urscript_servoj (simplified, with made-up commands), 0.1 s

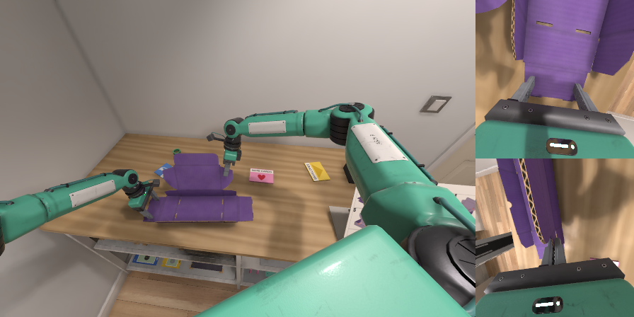R joints 82 38 -102 82 107 -68 -28, 618 -186 152, -17 30 -94, 89 -36 -28, 2. L joints 76 22 -114 61 106 -55 -80, 666 152 16, -8 -19 -98, -92 39 0, 80. Torso joints 805. Base. Head -23 45. Camera 122 -33 749, 66 -28 -70, -39 -92 0
right: servoj([1.4255, 0.6639, -1.7877, 1.4226, 1.8668, -1.1811, -0.4972])
right: rq_move(250)
left: servoj([1.3189, 0.3838, -1.9844, 1.0591, 1.8448, -0.9676, -1.3914])
left: rq_move(69)
set_torso([0.805])
set_base([0.000, 0.000, 0.0000])
set_head([-0.4001, 0.7810])

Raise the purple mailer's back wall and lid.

right: servoj([1.3978, 0.6192, -1.7671, 1.2852, 1.9206, -1.2366, -0.5795])
right: rq_move(255)
left: servoj([1.2795, 0.3636, -1.9815, 1.0097, 1.8516, -0.9467, -1.4069])
set_torso([0.803])
set_head([-0.3975, 0.7807])
